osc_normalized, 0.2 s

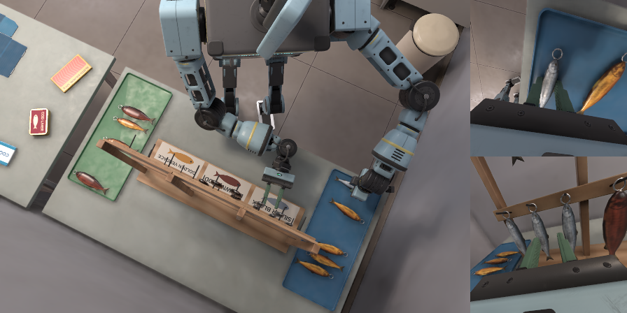R 589 13 128, 94 -35 -1, -35 -94 -2, 34. L 538 359 18, -2 0 -100, 87 -49 -2, 25. Base. Camera 658 -124 1447, -18 1 -98, 6 100 0

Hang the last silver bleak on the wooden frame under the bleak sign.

[-0.213, -0.172, -0.046, 0.050, 0.019, 0.007, 0.38, 0.004, 0.001, 0.078, 0.005, -0.027, -0.035, 0.59, 0.000, 0.000, 0.000]
